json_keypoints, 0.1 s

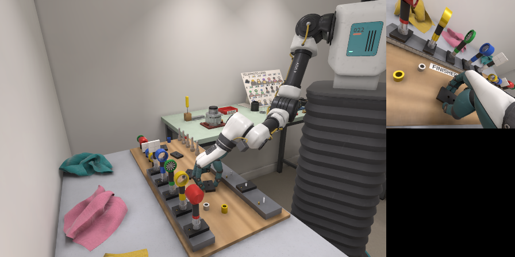R 532 -360 26, 0 0 -100, 66 -75 0, 29, tips 15 23 124, 23 67 125, 6 67 125, -10 40 62, -21 40 56. Base. Camera 1088 -24 459, -77 -54 -34, -56 83 -4
{"arm": {"points": [532.1, -360.3, 146.5, 516.1, -341.4, 26.5, 548.6, -378.3, 26.4], "thumb": [15.0, 23.1, 124.2], "index": [23.4, 67.2, 125.4], "middle": [6.5, 67.4, 125.2], "ring": [-9.5, 40.2, 61.9], "little": [-20.9, 39.8, 55.8]}, "base": [0.0, 0.0, 0.000]}

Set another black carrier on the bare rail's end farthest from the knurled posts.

{"arm": {"points": [532.7, -360.2, 147.7, 521.4, -347.0, 27.7, 544.0, -372.6, 27.7], "thumb": [16.6, 37.5, 120.8], "index": [22.5, 60.3, 123.3], "middle": [6.3, 59.6, 123.1], "ring": [-9.5, 40.2, 58.9], "little": [-20.9, 39.8, 53.8]}, "base": [0.1, -0.1, 0.000]}
